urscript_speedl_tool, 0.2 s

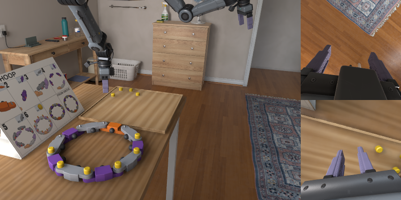R -224 475 1223, 0 100 0, -14 0 99, 34. L 590 175 1590, 31 94 16, 18 11 -98, 94. Base. Camera 561, 1 40 92, 100 -2 0

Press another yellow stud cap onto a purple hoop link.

speedl(in_tool([-0.084, 0.209, 0.009, -0.01, 0.01, 0.47]), a=5) # right
rq_move(163) # right
speedl(in_tool([0.000, 0.000, 0.000, 0.00, 0.00, 0.00]), a=5) # left
rq_move(0) # left
set_base([0.000, 0.000, 0.00])
